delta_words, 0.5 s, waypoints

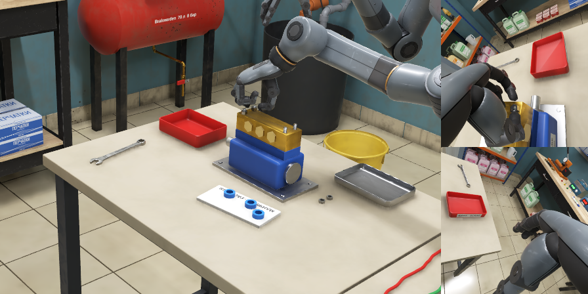R 208 524 1914, 0 100 0, -100 0 3, 96, tips 17 -13 122, 29 106 123, 6 107 125, -18 107 121. L 111 646 1578, 1 100 0, 97 -1 -22, 9, tips 17 -29 107, 25 -64 109, 6 -44 75, -13 -40 67. Base. Camera 787, 2 43 90, 100 -5 0

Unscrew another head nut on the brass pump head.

R right 0 L left 2 away 2 tipaway 1 cw 57 close 8t501495500i500505500m500500500r500500500 B500500500
